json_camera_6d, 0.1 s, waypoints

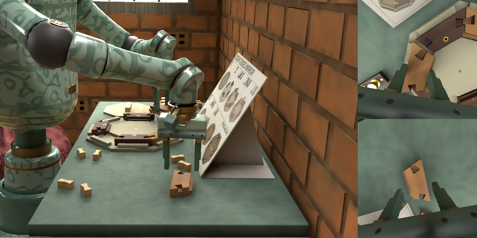R 7 108 1009, -2 95 30, -100 -4 8, 60. L -57 -46 1451, -2 96 29, -68 19 -70, 42. Base. Camera 1284, 2 -96 -29
{"right": {"position": [0.007, 0.108, 1.009], "rotation": [-0.086, 0.294, -0.952, -0.996, -0.043, 0.077], "gripper": 0.060}, "left": {"position": [-0.057, -0.046, 1.451], "rotation": [0.729, 0.213, -0.651, -0.684, 0.195, -0.703], "gripper": 0.042}, "base": [0.000, 0.000, 0.000]}

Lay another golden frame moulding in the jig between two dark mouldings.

{"right": {"position": [0.006, 0.130, 1.016], "rotation": [-0.087, 0.294, -0.952, -0.996, -0.043, 0.077], "gripper": 0.060}, "left": {"position": [-0.058, -0.027, 1.455], "rotation": [0.733, 0.218, -0.644, -0.680, 0.203, -0.705], "gripper": 0.031}, "base": [0.000, 0.000, 0.000]}
